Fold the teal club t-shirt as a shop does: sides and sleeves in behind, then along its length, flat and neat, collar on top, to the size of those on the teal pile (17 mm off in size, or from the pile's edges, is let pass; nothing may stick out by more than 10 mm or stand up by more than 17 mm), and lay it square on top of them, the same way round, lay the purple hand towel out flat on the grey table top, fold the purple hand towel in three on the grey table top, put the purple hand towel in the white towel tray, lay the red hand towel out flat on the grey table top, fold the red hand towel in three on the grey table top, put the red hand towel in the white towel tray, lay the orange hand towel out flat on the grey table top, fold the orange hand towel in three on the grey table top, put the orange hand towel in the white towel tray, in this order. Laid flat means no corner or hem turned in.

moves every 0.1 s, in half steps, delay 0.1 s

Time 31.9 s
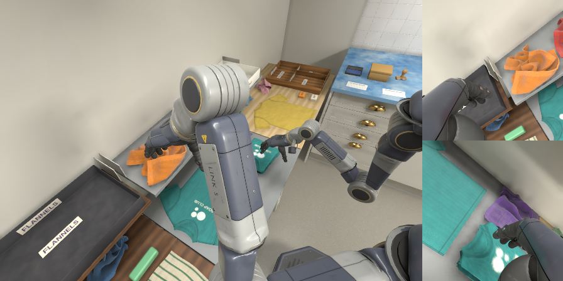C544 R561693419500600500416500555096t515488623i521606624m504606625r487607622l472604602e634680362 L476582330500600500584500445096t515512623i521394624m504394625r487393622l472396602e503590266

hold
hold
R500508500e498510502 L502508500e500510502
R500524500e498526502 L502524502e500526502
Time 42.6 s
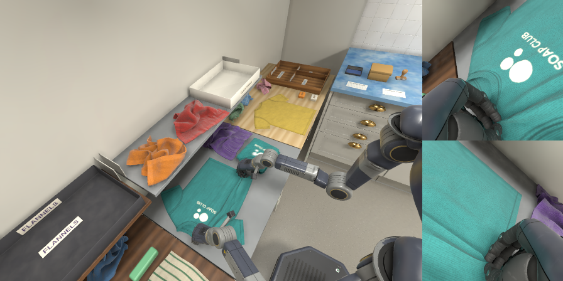C544 R526735420500600500416500555000t516546620i520559625m504557624r488556622l472558609e617690370 L474735341500600500584500445000t517456621i522442624m505443623r487443622l472441609e526669255

Rm501492497 Lt503475486m500507497l501502500
Rt504524487i500480492m501492497r500498500l500498500 Lt503474486i498518493m500508497r500502500l501502500
Ri499480492r500498500l500498500 Lr500502500l500502500
Rm500492497 Lt503473485i499519492
Rt502524487i496480492r500498500l500498500 Lm500508497l500501500
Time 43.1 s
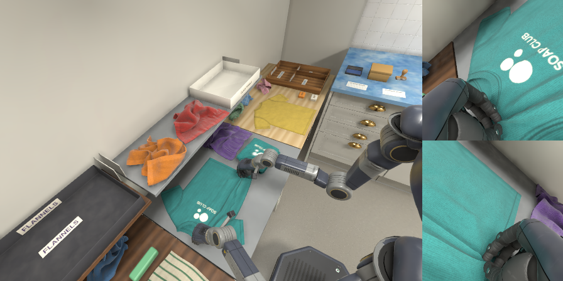C544 R526735420500600500417500555000t517547620i523559625m504555624r488554622l472556609e617690370 L474735341500600500583500445000t516456621i521441625m504444624r487446622l472444609e526669255

Lr500501500l500501500
Ri499479491m501492497
Rt504524486i500478491r500499500 Lt504472485i501520492
Rm501491496l500499500
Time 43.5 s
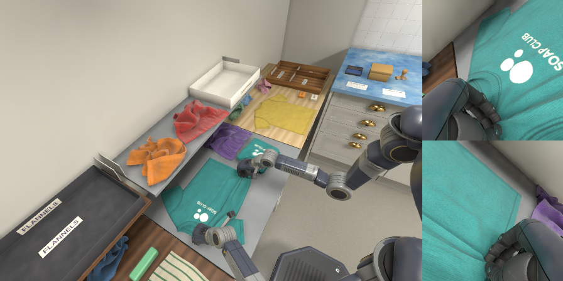C544 R526735420500600500416500555000t517548620i525558626m504555624r488552622l472554609e617690370 L474735341500600500583500445000t515456621i519441625m504445624r487447622l472445609e526669255

Rt502524486r500499500
Ri497478490 Lm501507497r500501500l500501500
Lr500502500l500502500
Li494518493
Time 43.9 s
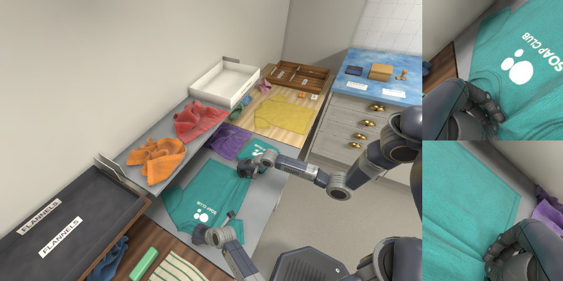C544 R526734420500600500416500555000t516549620i523559626m504554624r488551622l472553609e617690370 L474735341500600500584500445000t515449619i526444624m505448623r487448622l472446609e526669255

hold
hold
R502498500 L502494500t504478488m500506498r500501500l501501500
R502490500 L502486500
